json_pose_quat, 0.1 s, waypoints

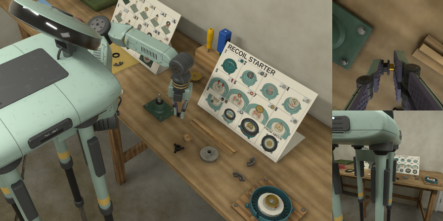R 541 -71 58, 0 0 -100, 54 -84 0, 17. Base. Camera -210 -851 1163, 46 53 -71, 76 -65 0
{"arm": {"position": [0.541, -0.071, 0.058], "rotation": [0.001, -0.959, -0.283, -0.001], "gripper": 0.017}, "base": [0.000, 0.000, 0.000]}

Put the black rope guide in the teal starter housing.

{"arm": {"position": [0.536, -0.090, 0.098], "rotation": [0.001, -0.981, -0.194, -0.001], "gripper": 0.013}}
